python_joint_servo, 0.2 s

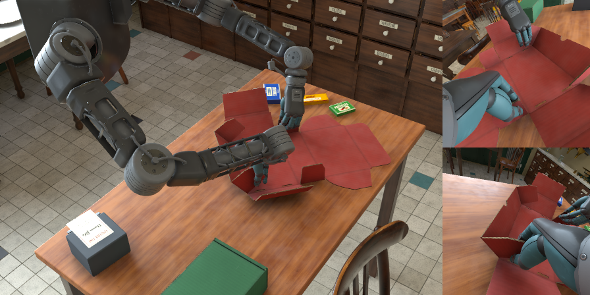R joints 49 33 -68 79 88 -76 -69, 476 -130 842, -9 -16 -98, -29 95 -13, 0, tips 14 41 123, 21 51 125, 4 55 125, -12 48 121. L joints 51 32 -66 71 86 -69 -40, 532 135 852, -28 11 -95, -28 94 19, 0, tips 16 -40 124, 20 -52 125, 5 -52 124, -13 -51 121. Torso joints 425. Base. Camera 597 -1230 1914, -15 75 -65, 99 16 -5
right.servo_j([0.850, 0.583, -1.192, 1.382, 1.538, -1.320, -1.201])
right.gripper.move(0.000)
right.move_thumb(0.014, 0.041, 0.123)
right.move_index(0.021, 0.051, 0.125)
right.move_middle(0.004, 0.055, 0.125)
right.move_ring(-0.012, 0.048, 0.121)
left.servo_j([0.893, 0.552, -1.158, 1.242, 1.509, -1.196, -0.701])
left.gripper.move(0.000)
left.move_thumb(0.016, -0.040, 0.124)
left.move_index(0.020, -0.052, 0.125)
left.move_middle(0.005, -0.052, 0.124)
left.move_ring(-0.013, -0.051, 0.121)
torso.move(0.425)
base.move(0.000, 0.000, 0.000)

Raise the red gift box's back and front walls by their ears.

right.servo_j([0.837, 0.550, -1.203, 1.321, 1.524, -1.299, -1.230])
right.move_thumb(0.019, 0.069, 0.109)
right.move_index(0.020, 0.036, 0.118)
right.move_middle(0.005, 0.044, 0.120)
right.move_ring(-0.012, 0.048, 0.122)
left.servo_j([0.880, 0.584, -1.166, 1.309, 1.471, -1.160, -0.679])
left.move_thumb(0.019, -0.070, 0.109)
left.move_index(0.019, -0.032, 0.115)
left.move_middle(0.005, -0.046, 0.121)
left.move_ring(-0.012, -0.049, 0.120)
torso.move(0.424)
